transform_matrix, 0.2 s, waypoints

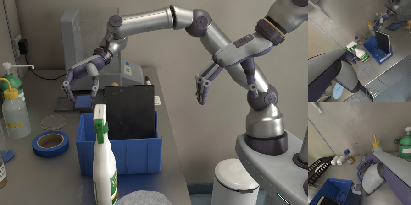R 671 -309 165, 23 77 -59, 94 -33 -6, 48, tips 16 19 137, 25 83 138, 5 84 138, -15 84 134. L 407 66 298, 0 0 -100, -93 36 0, 106, tips 17 12 136, 28 -115 137, 6 -116 138, -18 -116 134. Camera 840 607 643, -36 -80 -48, -91 41 1
right matrix: 0.239 0.943 0.230 0.671 0.546 -0.326 0.772 -0.309 0.803 -0.059 -0.593 0.165; gripper: 0.048; thumb: 0.016 0.019 0.137; index: 0.025 0.083 0.138; middle: 0.005 0.084 0.138; ring: -0.015 0.084 0.134
left matrix: -0.364 -0.931 0.001 0.407 -0.931 0.364 0.001 0.066 -0.001 -0.001 -1.000 0.298; gripper: 0.106; thumb: 0.017 0.012 0.136; index: 0.028 -0.115 0.137; middle: 0.006 -0.116 0.138; ring: -0.018 -0.116 0.134

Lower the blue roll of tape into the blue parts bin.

right matrix: 0.089 0.980 0.179 0.689 0.753 -0.184 0.632 -0.309 0.652 0.079 -0.754 0.135; thumb: 0.017 0.019 0.136; index: 0.025 0.084 0.138
left matrix: -0.364 -0.931 0.000 0.407 -0.931 0.364 0.000 0.066 0.000 0.000 -1.000 0.298
